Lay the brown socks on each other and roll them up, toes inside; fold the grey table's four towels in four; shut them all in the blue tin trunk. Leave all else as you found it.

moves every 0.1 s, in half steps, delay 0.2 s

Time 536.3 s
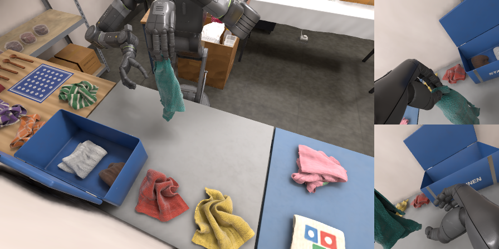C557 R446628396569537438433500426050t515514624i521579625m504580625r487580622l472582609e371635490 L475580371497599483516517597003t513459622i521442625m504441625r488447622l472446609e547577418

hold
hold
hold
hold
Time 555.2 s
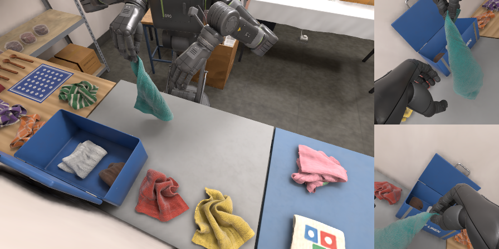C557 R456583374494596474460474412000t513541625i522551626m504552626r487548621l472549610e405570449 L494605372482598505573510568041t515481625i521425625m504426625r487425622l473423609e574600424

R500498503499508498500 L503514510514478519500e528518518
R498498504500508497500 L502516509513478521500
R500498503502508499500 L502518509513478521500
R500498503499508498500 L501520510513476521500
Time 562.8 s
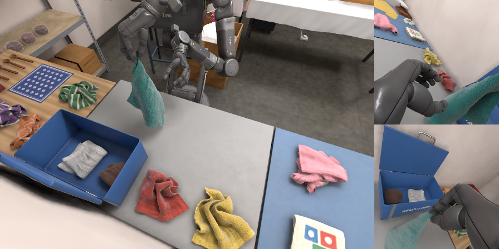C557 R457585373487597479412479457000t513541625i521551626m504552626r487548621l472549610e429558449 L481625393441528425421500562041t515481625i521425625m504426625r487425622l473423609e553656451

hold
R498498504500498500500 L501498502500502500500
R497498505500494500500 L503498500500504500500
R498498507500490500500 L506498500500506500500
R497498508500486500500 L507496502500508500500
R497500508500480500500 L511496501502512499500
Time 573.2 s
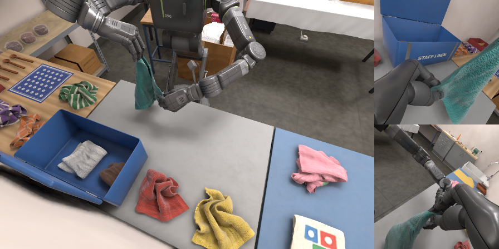C557 R454590388518598511598482496000t513541625i521552626m504552626r487548621l472549610e404578448 L470638380436555554564500577000t515461626i520448626m503449626r488453622l473452610e571621429

R504504505497536497500 L526486496487498490500
R504506505497538497500 L526486496485498489500
R503506503497538497500 L527484495484496490500
R504506505496538498500 L527484495484496490500
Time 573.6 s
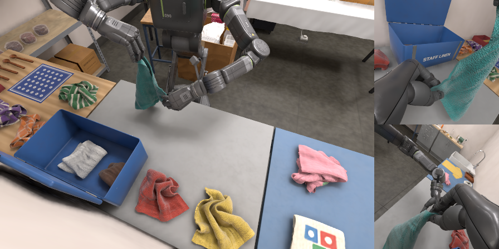C557 R455591388520598506595482475000t513541625i521552626m504553626r487548621l472549610e393582452 L475636379438563548563504577000t515461626i520447626m503449626r488453622l473452610e575618430

R504508505497538500500 L529484496485496489500
R505508506497538500500e467494523 L529480496484498487500
R504508505497538500500 L530476495483496486500
R504508505494538500500 L530474495483496486500
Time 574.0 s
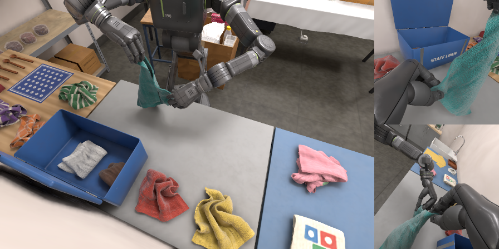C557 R456593388522598498585480451000t513541625i521552626m504553626r487548621l472549610e385584457 L481634377442572539562507578000t515461626i520447626m503449626r488453622l473452610e580614431

R504510505496538501500 L532470494483494486500e525466508
R505510506496538501500 L533470495481494484500
R507510505497538500500 L533468495481494484500
R505512503497538500500 L533470495481494484500
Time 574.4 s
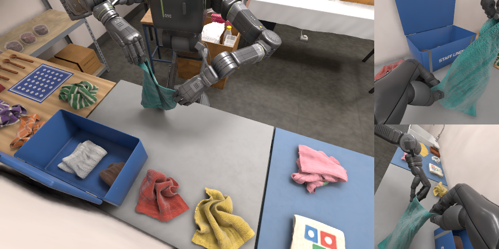C557 R457596388519597489567479429000t513541625i521552626m504553626r487548621l472549610e379582462 L488629375449582526560511579000t515461625i520447626m503449626r488453622l473452610e586607432

R505512503496538501500 L533470495481494484500
R507512505496538501500 L531470497481494484500
R507512505497540503500 L529470496481494484500
R510514505498540501500e519478489 L526468496481492484500
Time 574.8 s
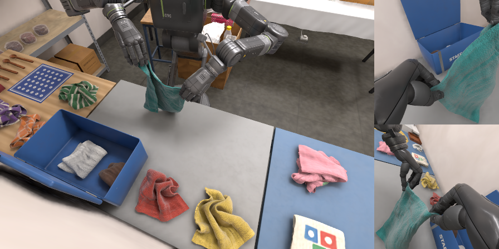C557 R458598388516597482549477416000t513541625i521552626m504553626r487548621l472549610e378580463 L495624373457589515558515580000t515461625i520447626m503449626r488453622l473452610e589603434

R510514502498538501500 L524468498483492486500
R510516502498538501500 L523468499484492485500
R511518504498538501500 L520470499483492483500
R513518502498538501500 L517468498483492483500
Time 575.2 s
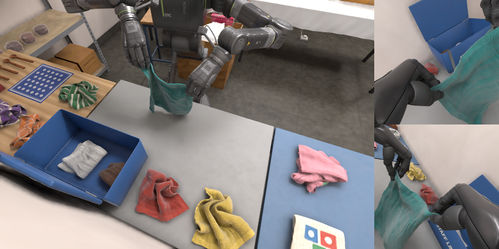C557 R460601388509597477525476406000t513541625i521552626m504553626r487548621l472549610e381576461 L501618372466594501556519581000t515461625i520447626m503449626r488453622l473452610e592599436

R511516501497538503500 L518470500483492486500
R513514502498536504500 L518472500483492486500
R510512502500532503500 L516474500487494488500
R507512502498526501500e535488483 L511478501488494489500
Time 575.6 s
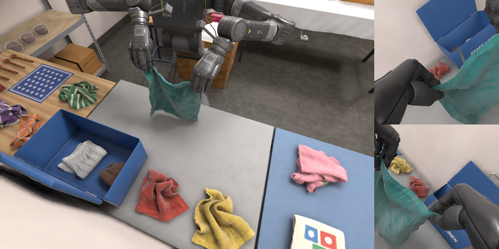C557 R462606388500597474497475403000t513541625i521552626m504553626r487548621l472549610e391575455 L506612370478597486553523582000t515461625i520447626m503449626r488453622l473452610e594595437

R503508503498518501500e525490489 L506484500492496494500
R501504504500512500500 L504490502495498494500
L501490502
R500500503
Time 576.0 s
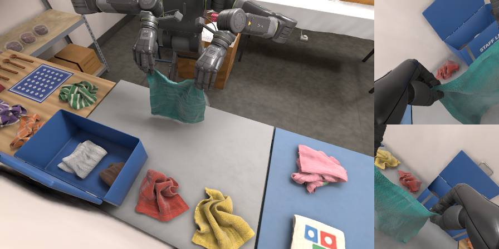C557 R463608388495597474482474405000t513541625i521552626m504553627r487548621l472549610e395573452 L509609370485597479551526582000t515461625i520447626m503449626r488453622l473452610e594594436

hold
hold
hold
hold
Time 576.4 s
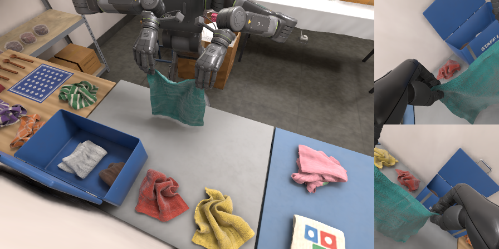C557 R464608388495597475480474406000t513540625i521552626m504553627r487548621l472549610e396573452 L509608369486597478552526582000t515461625i520447626m503449626r488453622l473452610e594593436

hold
hold
hold
hold
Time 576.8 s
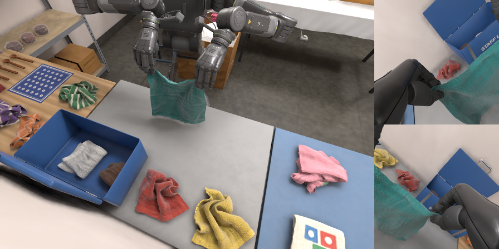C557 R464608388495597475480474406000t513540625i521552626m504553627r487548621l472549610e396573452 L509608369486597478552526582000t515461625i520447626m503449626r488453622l473452610e593593436

hold
hold
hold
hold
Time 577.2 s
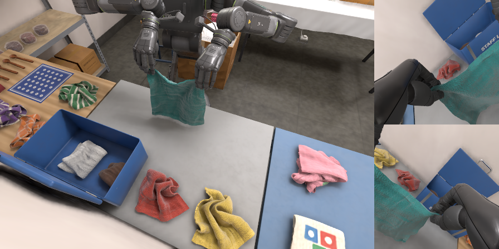C557 R464608388495597475480474406000t513540625i521552626m504553627r487548621l472549610e396573452 L509608369486597478552526582000t515461625i520447626m503449626r488453622l473452610e593593436

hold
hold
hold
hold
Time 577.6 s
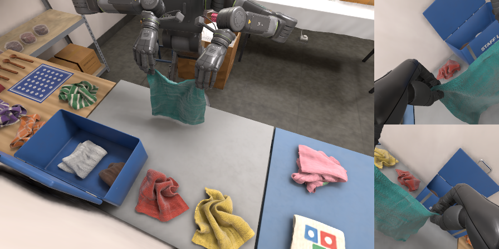C557 R464608388495597475480474406000t513540625i521552626m504553627r487548621l472549610e396573452 L509608369486597478552526582000t515461625i520447626m503449626r488453622l473452610e593593436

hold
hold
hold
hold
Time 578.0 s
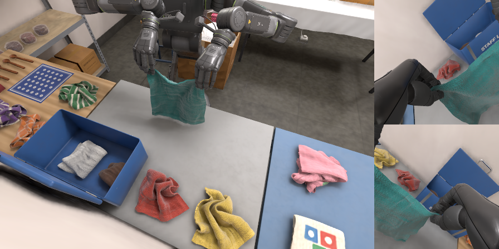C557 R464608388495597475480474406000t513540625i521552626m504553627r487548621l472549610e396573452 L509608369486597478552526582000t515461625i520447626m503449626r488453622l473452610e594593436

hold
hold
R497496503 L500494503
R497494503 L500492503
R495490504 L501490502
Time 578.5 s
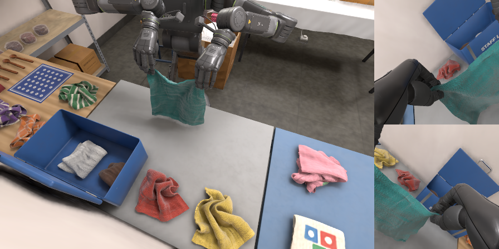C557 R464608388495597475480474406000t513540625i521552626m504553627r487548621l472549610e396573452 L509608369486597478552526582000t515461625i520447626m503449626r488453622l473452610e594593436

R494488505 L503488500
R492486507 L504486502
R494486505 L504486502
R495490504 L503488500
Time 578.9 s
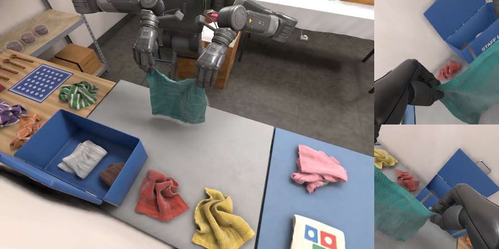C557 R463607388495597475480474406000t513540625i521552626m504553627r487548621l472549610e396573452 L510607369486597478552526582000t515461625i520447626m503449626r488453622l473452610e594593436

R495492504
hold
L498496504
hold
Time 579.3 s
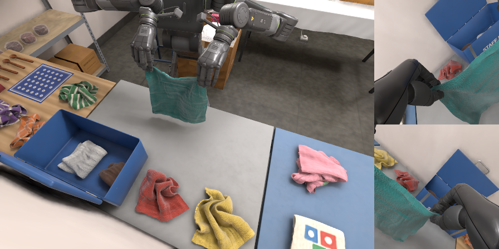C557 R462605389495597475480474406000t513540625i521552626m504553627r487548621l472549610e395572453 L511605369486597478552526582000t515461625i520447626m503449626r488453622l473452610e594592437

hold
hold
B501501500
B505510499
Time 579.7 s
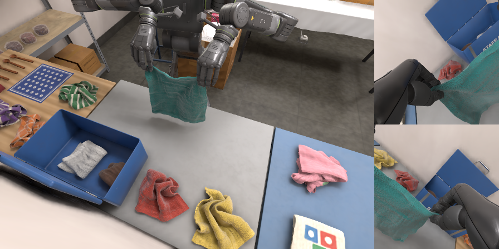C557 R462605389495597475480474406000t513540625i521552626m504553627r487548621l472549610e395572453 L511605369486597478552526582000t515461625i520447626m503449626r488453622l473452610e594592437

B511523498
B517536497
B520543497
B520542497
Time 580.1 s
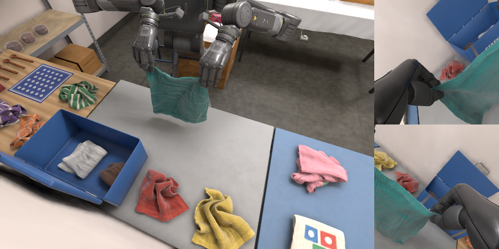C557 R468605384495597474479474406000t513540625i521552626m504553627r487548621l472549610e403572447 L516604364487597478552526581000t515461625i520447626m503449626r488453622l473452610e601592430

L500498500 B516534498
B510521498
hold
hold
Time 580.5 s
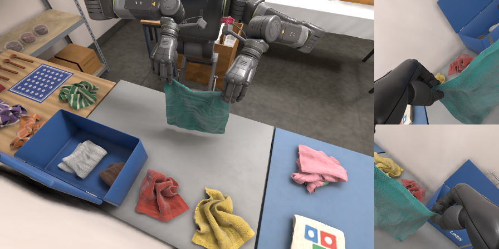C557 R482606372494597475479475406000t513540625i521552626m504553627r487548621l472549610e413572438 L531606351485597479552525581000t515461625i520447626m503449626r488453622l473452610e612592420

hold
hold
hold
hold
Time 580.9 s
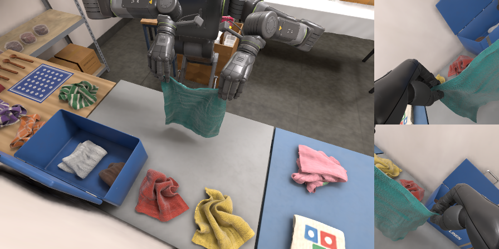C557 R479605374495597474478474406000t513540625i521552626m504553627r487548621l472549610e414572438 L527604353486597478553526581000t515461625i520447626m503449626r488453622l473452610e612592418

hold
hold
hold
hold
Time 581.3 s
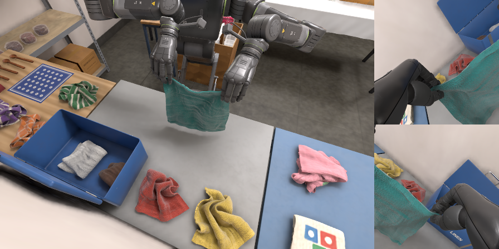C557 R481605372495597475478474406000t513540625i521552626m504553627r487548621l472549610e415572438 L529605352486597479553526581000t515461625i520447626m503449626r488453622l473452610e613592419

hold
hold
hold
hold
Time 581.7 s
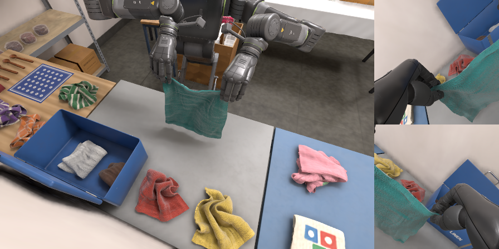C557 R481605373495597475478474406000t513540625i521552626m504553627r487548621l472549610e415572438 L529605352486597479553526581000t515461625i520447626m503449626r488453622l473452610e613592419

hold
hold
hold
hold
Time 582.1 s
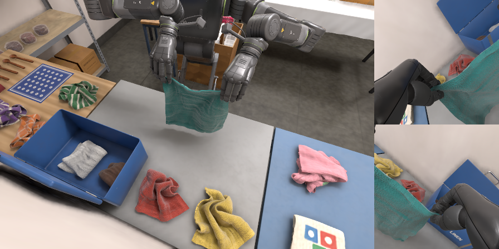C557 R481605373495597475478474406000t513540625i521552626m504553627r487548621l472549610e415572438 L529605352486597479553526581000t515461625i520447626m503449626r488453622l473452610e613592419

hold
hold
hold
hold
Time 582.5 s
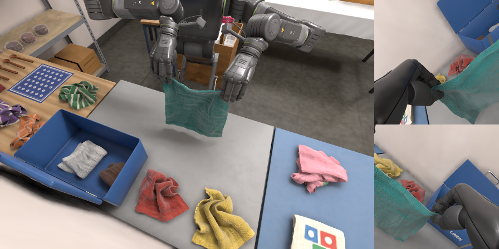C557 R481605373495597475478474406000t513540625i521552626m504553627r487548621l472549610e415572438 L529605352486597479553526581000t515461625i520447626m503449626r488453622l473452610e613592419

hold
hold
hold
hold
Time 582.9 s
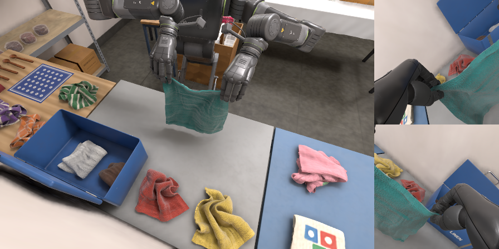C557 R481605373495597475478474406000t513540625i521552626m504553627r487548621l472549610e415572438 L529605352486597479553526581000t515461625i520447626m503449626r488453622l473452610e613592419

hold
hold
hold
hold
